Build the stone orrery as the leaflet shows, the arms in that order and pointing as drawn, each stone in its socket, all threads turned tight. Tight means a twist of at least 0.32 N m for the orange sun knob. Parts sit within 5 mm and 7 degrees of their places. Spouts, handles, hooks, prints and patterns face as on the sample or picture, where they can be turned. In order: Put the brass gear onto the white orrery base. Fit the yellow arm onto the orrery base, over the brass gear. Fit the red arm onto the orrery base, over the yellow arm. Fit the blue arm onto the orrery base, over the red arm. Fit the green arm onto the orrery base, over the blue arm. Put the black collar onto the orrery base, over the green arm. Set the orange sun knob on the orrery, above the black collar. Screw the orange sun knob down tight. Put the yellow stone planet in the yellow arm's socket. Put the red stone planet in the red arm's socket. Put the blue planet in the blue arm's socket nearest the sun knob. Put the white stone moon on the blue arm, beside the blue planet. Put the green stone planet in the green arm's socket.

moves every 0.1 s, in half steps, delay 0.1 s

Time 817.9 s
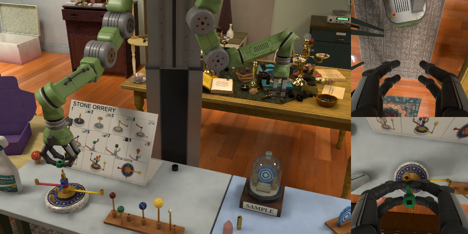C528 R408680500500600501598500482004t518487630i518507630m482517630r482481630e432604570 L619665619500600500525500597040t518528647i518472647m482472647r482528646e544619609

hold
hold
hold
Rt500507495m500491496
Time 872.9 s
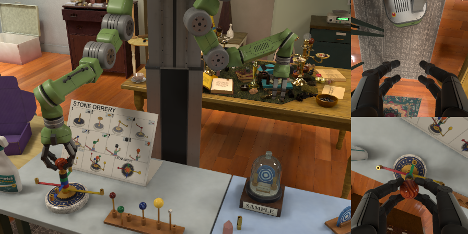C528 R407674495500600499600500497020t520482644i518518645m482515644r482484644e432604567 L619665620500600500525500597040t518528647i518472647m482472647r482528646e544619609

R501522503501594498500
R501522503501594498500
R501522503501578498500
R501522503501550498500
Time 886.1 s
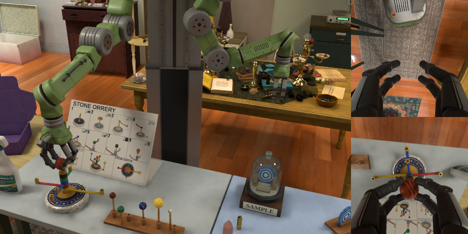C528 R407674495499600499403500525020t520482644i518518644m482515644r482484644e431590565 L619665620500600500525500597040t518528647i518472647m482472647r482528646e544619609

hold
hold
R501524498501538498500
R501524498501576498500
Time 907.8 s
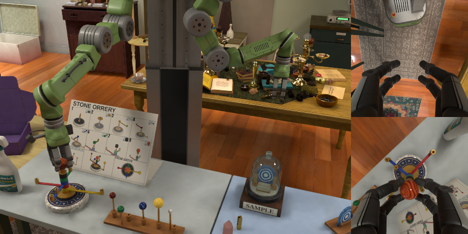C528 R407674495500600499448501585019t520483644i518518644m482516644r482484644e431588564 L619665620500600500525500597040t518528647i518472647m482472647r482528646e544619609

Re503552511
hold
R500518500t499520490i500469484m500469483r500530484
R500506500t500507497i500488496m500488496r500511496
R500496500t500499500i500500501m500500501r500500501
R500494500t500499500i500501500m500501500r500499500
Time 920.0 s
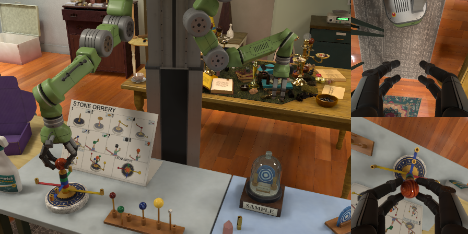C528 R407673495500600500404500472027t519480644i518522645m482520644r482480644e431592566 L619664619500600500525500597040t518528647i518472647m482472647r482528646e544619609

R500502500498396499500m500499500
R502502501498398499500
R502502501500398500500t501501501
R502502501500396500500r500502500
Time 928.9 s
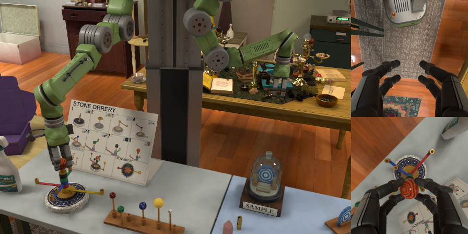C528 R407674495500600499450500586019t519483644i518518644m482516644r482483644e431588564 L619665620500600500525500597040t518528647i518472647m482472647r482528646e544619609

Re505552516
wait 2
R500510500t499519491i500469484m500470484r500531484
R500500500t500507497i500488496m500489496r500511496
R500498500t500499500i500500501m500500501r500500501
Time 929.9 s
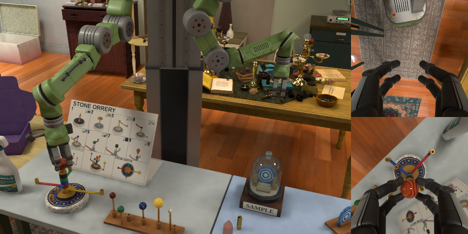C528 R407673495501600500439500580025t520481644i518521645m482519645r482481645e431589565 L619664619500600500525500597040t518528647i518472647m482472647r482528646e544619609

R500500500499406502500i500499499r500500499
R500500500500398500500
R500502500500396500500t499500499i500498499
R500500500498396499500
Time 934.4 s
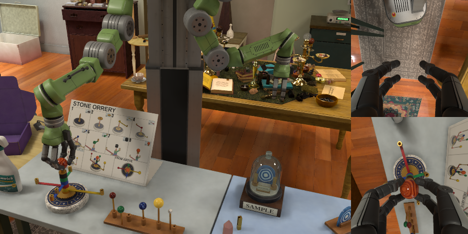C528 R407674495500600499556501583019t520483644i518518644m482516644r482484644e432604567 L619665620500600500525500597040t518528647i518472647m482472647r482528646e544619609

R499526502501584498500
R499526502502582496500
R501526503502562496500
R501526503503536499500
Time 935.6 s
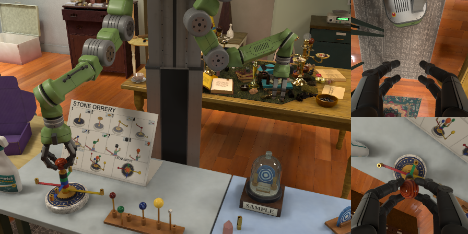C528 R407674495500600499600500506019t520483644i518518644m482516644r482483644e432601567 L619665620500600500525500597040t518528647i518472647m482472647r482528646e544619609

R501526503501600498500
R501526503501602498500
R501526503501596498500
R501526503502570496500
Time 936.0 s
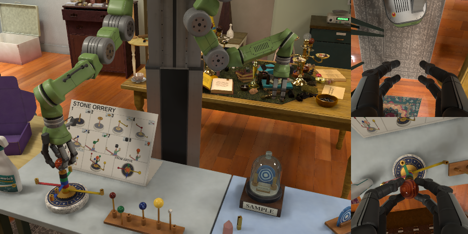C528 R407674495499600499577500437019t520483644i518518644m482516644r482483644e431598567 L619665620500600500525500597040t518528647i518472647m482472647r482528646e544619609

R501526503501540498500
R501526503501518498500
hold
hold
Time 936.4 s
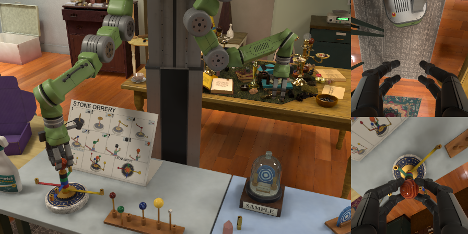C528 R407674495500600499558499419019t520483644i518518644m482516644r482483644e431598566 L619665620500600500525500597040t518528647i518472647m482472647r482528646e544619609

R503526504501542498500
R503526504501584498500
R503526504501600498500
R503526504501602498500
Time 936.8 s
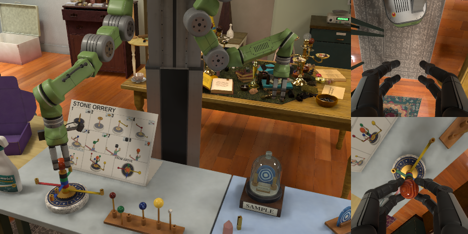C528 R407674495500600499523499403019t520483644i518518644m482516644r482483644e431596566 L619665620500600500525500597040t518528647i518472647m482472647r482528646e544619609

R504526502501602498500
R504526502501598498500
R502526501501570498500
R502526501501540498500
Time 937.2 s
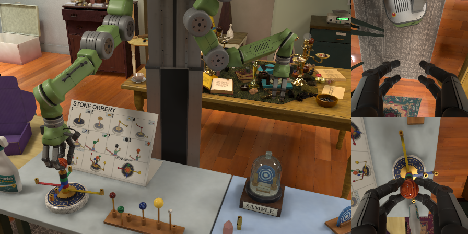C528 R407674495500600499454499411019t520483644i518518644m482516644r482483644e431593566 L619665620500600500525500597040t518528647i518472647m482472647r482528646e544619609

R502526501501518498500
hold
hold
R502526501503542499500
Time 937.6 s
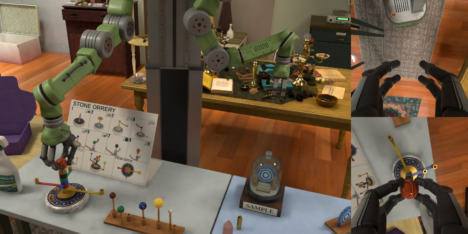C528 R407674495500600499444499417019t520483644i518518644m482516644r482483644e431593566 L619665620500600500525500597040t518528647i518472647m482472647r482528646e544619609

R502526501503584499500
R502526501501600498500
R502526501501602498500
R502526501501604498500
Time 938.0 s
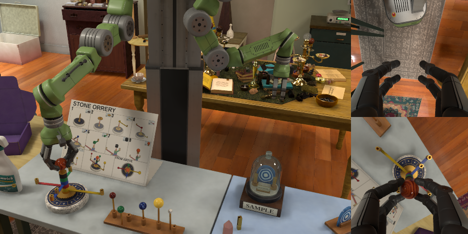C528 R407674495500600499408500462019t520483644i518518644m482516644r482483644e431590565 L619665620500600500525500597040t518528647i518472647m482472647r482528646e544619609

R503526499501598498500
R503526499501570498500
R502526501501540498500
R502526501503518499500
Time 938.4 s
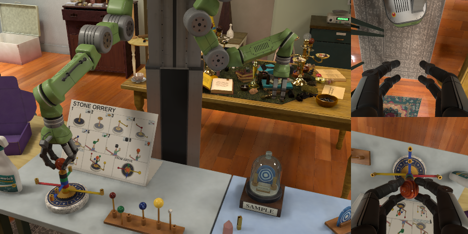C528 R407674495500600499402500520019t520483644i518518644m482516644r482483644e430588564 L619665620500600500525500597040t518528647i518472647m482472647r482528646e544619609

hold
hold
R500526500501538498500
R500526500501576498500
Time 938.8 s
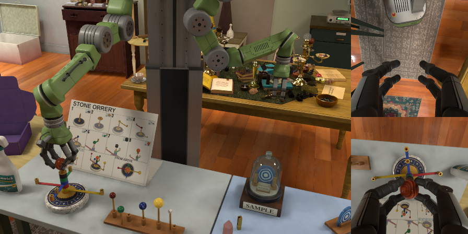C528 R407674495500600499404500528019t520483644i518518644m482516644r482483644e430588564 L619665620500600500525500597040t518528647i518472647m482472647r482528646e544619609

R500526500501590498500
R500526500501588498500
R500526500503566499500
R500526500503538499500
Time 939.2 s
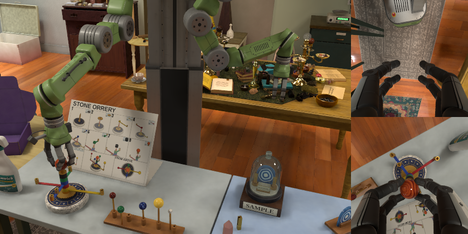C528 R407674495500600499439501579019t520483644i518518644m482516644r482483644e430588564 L619665620500600500525500597040t518528647i518472647m482472647r482528646e544619609

R500526500501516498500
R500524500501506498500
hold
hold
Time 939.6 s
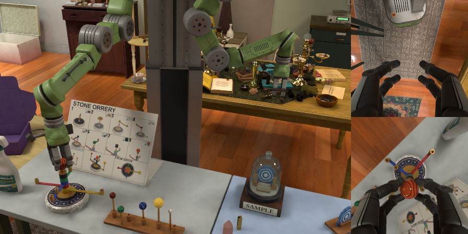C528 R407674495500600499448501585019t520483643i518518644m482516644r482484644e430588564 L619665620500600500525500597040t518528647i518472647m482472647r482528646e544619609

R500512500t499519491i500469484m500470484r500530484
R500500500t500507497i500488496m500489496r500511496
R500498500t500499500i500500501m500500501r500500501
R500500500500496500500t500499500i500501500m500501500r500499500
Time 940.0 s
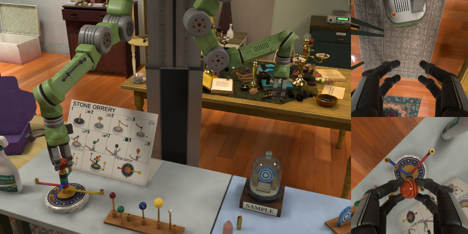C528 R407674495500600500448500585021t520482644i518519644m482517644r482482644e431588565 L619665619500600500525500597040t518528647i518472647m482472647r482528646e544619609

R500500500500476500500t500499500i500501500m500501500r500499500
R500500500498452499500t500499500m500500499
R500500500498426499500
R499502502499408502500
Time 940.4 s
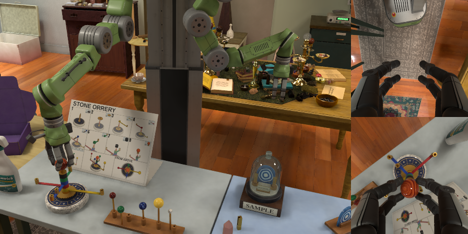C528 R407673495501600500428500569026t520480644i518522645m482519645r482481645e431589565 L619664619500600500525500597040t518528647i518472647m482472647r482528646e544619609

R500502500499400502500i500498499
R500502500500396500500r500501499
R500502500500396500500t499500499
R500500500500396500500m500499499
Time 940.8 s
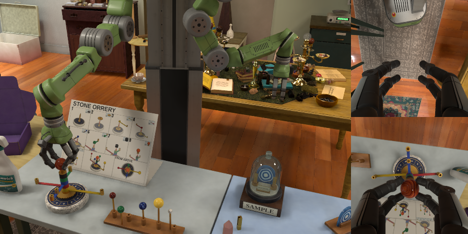C528 R407673495500600500400500501026t520480644i518522645m482519644r482481644e431592566 L619664619500600500525500597040t518528647i518472647m482472647r482528646e544619609

R500500500500396500500i500498499
R500502500500398500500i500497499m500498499
R502500501498398499500
R502500501500396500500t500501500
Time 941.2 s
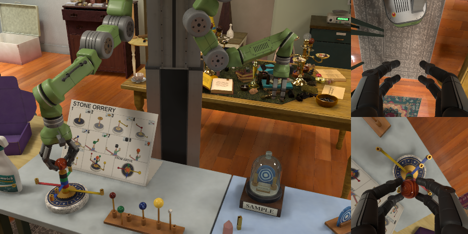C528 R407673495500600500428500431026t519479643i518521644m482519644r482480644e431594567 L619664619500600500525500597040t518528647i518472647m482472647r482528646e544619609

R502502501500396500500m500498500
R502502501500396500500
R502500501500396500500t501501500r500502499
R504502502500396500500
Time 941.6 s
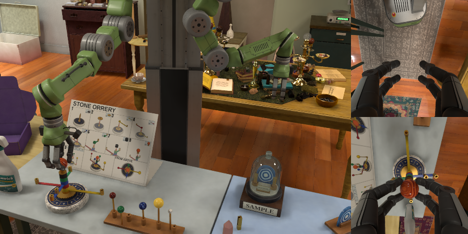C528 R407673495500600500497500400026t519479643i518521644m482519644r482480644e431597567 L619664619500600500525500597040t518528647i518472647m482472647r482528646e544619609

R503502504500398500500r500503499
R503502504500398500500
R501502503500396500500
R501502503500396500500t500502501i500497500
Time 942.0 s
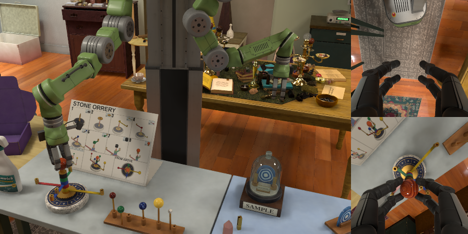C528 R407673495500600500568500427025t520479644i518521644m482519644r482480644e432599567 L618664619500600500525500597040t518528647i518472647m482472647r482528646e544619609

R503502504500396500500r500504500
R501502503500396500500t499502500
R501502503500396500500i500497499
R501502503499396502500r500504499
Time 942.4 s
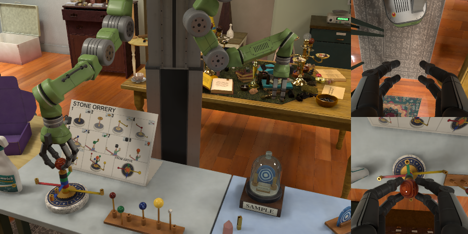C528 R407673495500600500600500496025t520480645i518520645m482519644r482480645e432601567 L619665619500600500525500597040t518528647i518472647m482472647r482528646e544619609

R501502503499398502500t500501499
R501502503500398500500
R501502503500396500500
R499502502500396500500t500502499
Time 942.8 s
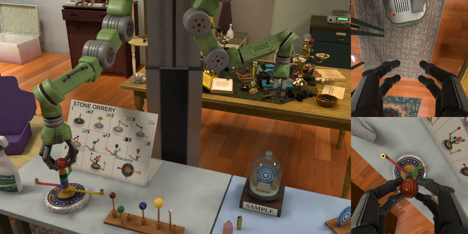C528 R407673495500600500574500567025t520480644i518520645m482519644r482480645e432603568 L619665619500600500525500597040t518528647i518472647m482472647r482528646e544619609

R499502502500396500500r500504498
R499502502500404500500t500502499
R499502502500440500500
Rt499502499e503536504
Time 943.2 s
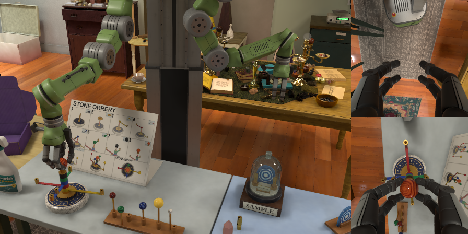C528 R407673495500600500512500599025t520480644i518520645m482519644r482481644e432605568 L619665619500600500525500597040t518528647i518472647m482472647r482528646e544619609

Re502536505
R499502502497500501500t499502499i500497499
Re501536503
R499502502500500500500r500504499
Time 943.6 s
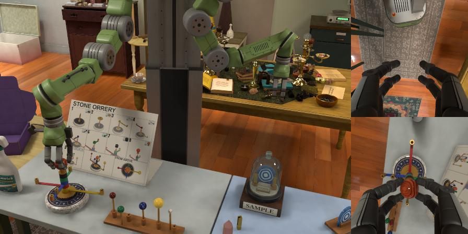C528 R407673495500600499508501600025t519480644i518520644m482519644r482481644e432605568 L619665619500600500525500597040t518528647i518472647m482472647r482528646e544619609

Rt500503498
hold
hold
hold
Rt500496501i500505500m500507501r500495501
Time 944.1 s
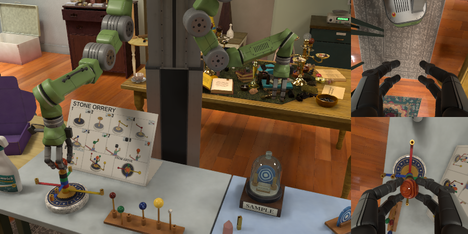C528 R407673495500600500508500600024t519480643i518520644m482519644r482481644e432605568 L619665619500600500525500597040t518528647i518472647m482472647r482528646e544619609

Rt500490502i500511501m500513502r500490502
Rt499487503i500513502m500516502r500487502
Rm500510502r500489502
Rt499496502i500504501m500504501r500494501
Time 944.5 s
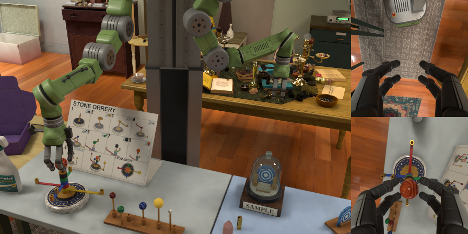C528 R407673495500600500508500600048t519468646i518532646m482533646r482470646e432605568 L619665619500600500525500597040t518528647i518472647m482472647r482528646e544619609

Rt500499501
R502500501m500499500
hold
hold
hold
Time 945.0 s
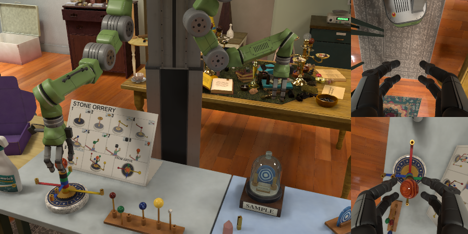C528 R407673495500600500508500600050t519467646i518533646m482533647r482467647e432605568 L619665619500600500525500597040t518528647i518472647m482472647r482528646e544619609

Rt500505500i500495500m500494500r500505500
Rt500511500i500489500m500489500r500511500
Rt500512500i500488500m500488500r500512500
Rt500512500i500489500m500487500r500512500
Ri500492500m500492500
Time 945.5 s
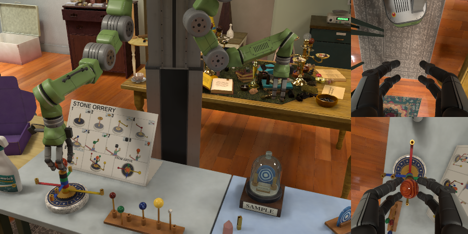C528 R407673495500600500508500600027t519479647i518522646m482521647r482479647e432605568 L619665619500600500525500597040t518528647i518472647m482472647r482528646e544619609

Rt500508497i500489496m500488495r500512496
Rt500517492i500476489m500476488r500523489
Rt500523488i500467483m500468482r500531483
Ri500469484m500470484
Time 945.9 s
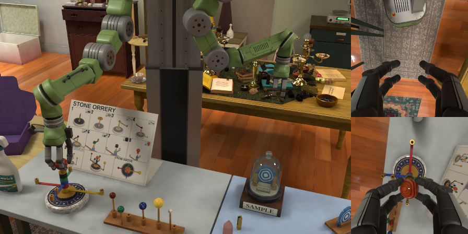C528 R407674495500600500508500600021t519482646i518519645m482517645r482483645e432605568 L619665619500600500525500597040t518528647i518472647m482472647r482528646e544619609

Rm500471485r500529485
Rr500528486
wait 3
R499498502500508500500
R499498502500524500500
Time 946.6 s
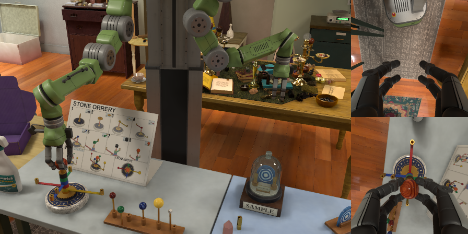C528 R407674495500600500510500599021t519482645i518519645m482517645r482483645e432605568 L619665619500600500525500597040t518528647i518472647m482472647r482528646e544619609

R499498502500550500500
R499498502498578499500
R499498502498598499500
R499498502500604500500t499524488i500465481m500468482r500532482
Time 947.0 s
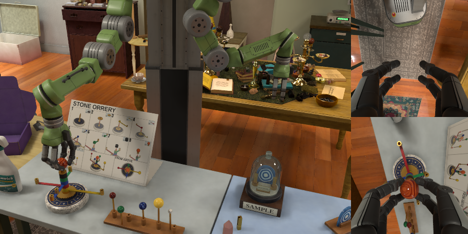C528 R407674495500600499559500580021t519482645i518519645m482517645r482483645e432604568 L619665619500600500525500597040t518528647i518472647m482472647r482528646e544619609

R501498503500604500500t499527486i500462478m500464479r500536479
R501498503500604500500t499529484i500458474m500460475r500539475
R501498503500604500500t499529483
R501496503500606500500
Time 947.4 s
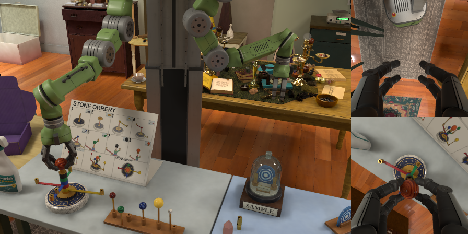C528 R407674495500600500599500515020t519483645i518518645m482516645r482484645e432601568 L619664619500600500525500597040t518528647i518472647m482472647r482528646e544619609

R501496503500606500500
R501496503498604499500
R501496503498604499500
R501496503500604500500
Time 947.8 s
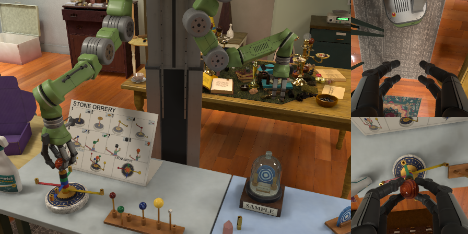C528 R407674495500600499580500440019t520483645i518518645m482516645r482484645e432599567 L618664619500600500525500597040t518528647i518472647m482472647r482528646e544619609

R503496504500606500500
R503496504500606500500
R503496504501604498500
R504496502500604500500
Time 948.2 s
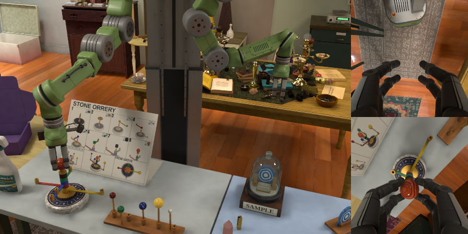C528 R407674495500600500514500401019t520483645i518518645m482516645r482484645e431596567 L618664619500600500525500597040t518528647i518472647m482472647r482528646e544619609

R504496502500604500500
R504496502498606499500
R502496501498606499500
R502496501500604500500
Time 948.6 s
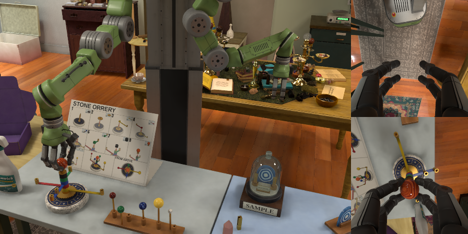C528 R407674495500600500439500420019t520483645i518518645m482516645r482484645e431593566 L618664619500600500525500597040t518528647i518472647m482472647r482528646e544619609

R502496501500604500500t498529484i501459474m501461476r501539476
R503496499500604500500i501458474m501461476r501539476
R503496499500604500500i501459474m501461476r501539476
R502496501498604499500i501459474m501461476r501539476
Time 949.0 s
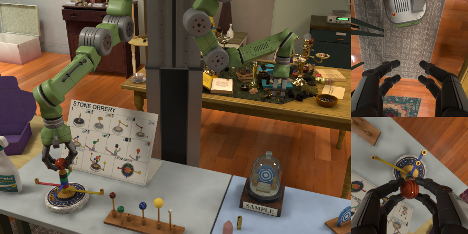C528 R407674495500600500401500487020t519483645i518518645m482516645r482484645e431589565 L619664619500600500525500597040t518528647i518472647m482472647r482528646e544619609

R502496501498606499500i501459474m501461476r501539476
R500496500500606500500i501458473m501461476r501539476
R500496500500604500500i501458473m501461476r501539476
R500496500500604500500i501459473m501461476r501539476
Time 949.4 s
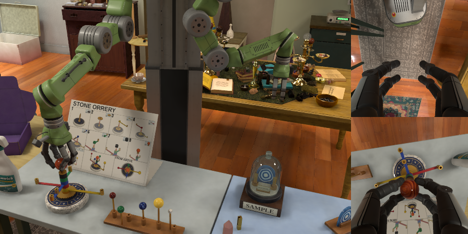C528 R407674495500600500421500561020t519483645i518518645m482516645r482484645e431588565 L619665619500600500525500597040t518528647i518472647m482472647r482528646e544619609

R500496500500582500500i501458473m501461476r501539476
R500494500500540500500i501458473m501461476r501539476
Ri501458473m501461476r501539476
Ri501458473m501461476r501539476e503542515
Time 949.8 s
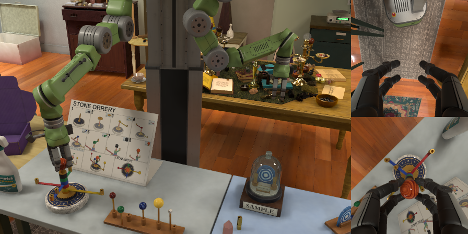C528 R407674495500600500448500586020t519483645i518518645m482516645r482484645e431588565 L619665619500600500525500597040t518528647i518472647m482472647r482528646e544619609

Ri501458473m501461476r501539476e503542515
Ri501458473m501461476r501539476
Ri501458473m501461476r501539476
Rt499516493i501476489m501478490r501522490
Rt500499500i500499500m500499500r500501500
Ri500501500m500501500r500499500e501508507
Rt500499500i500501500m500501500r500499500
Rt500499499i500501499m500501499r500499499
